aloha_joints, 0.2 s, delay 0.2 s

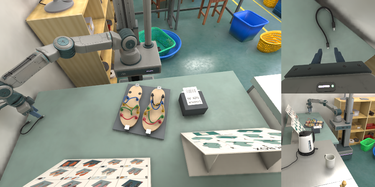R joints -107 -75 -107 43 -66 90 19, 482 -554 855, 1 3 -100, -78 -63 -2, 41. Torso joints 427. Camera 884 64 1516, -57 -2 -82, 8 99 -8
[-1.867, -1.307, -1.868, 0.753, -1.150, 1.574, 0.329, 0.37, 0.427]

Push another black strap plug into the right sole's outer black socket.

[-1.894, -1.333, -1.879, 0.712, -1.166, 1.553, 0.317, 0.37, 0.427]
